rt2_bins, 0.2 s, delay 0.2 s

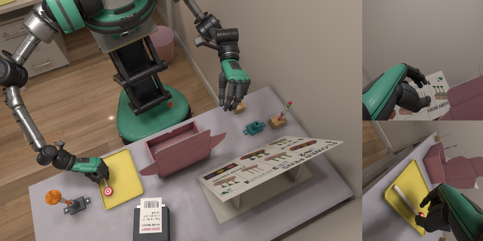R 546 -386 37, 54 -3 -84, 11 99 4, 10, tips 15 29 124, 15 65 126, 6 43 74, -10 40 66, -21 39 59. L 650 86 327, 48 -48 -73, -81 9 -58, 26, tips 15 -26 125, 24 -68 125, 6 -67 125, -10 -40 66, -21 -39 60. Camera 924 -205 950, -42 21 -88, 51 86 -4

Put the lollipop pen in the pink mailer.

0 129 130 123 128 128 129 228 128 128 128 128 128 128 128 128 128 128 128 128 128 128 128 128 128 128 128 128 128 187 128 128 128 128 128 128 128 128 128 128 128 128 128 128 128
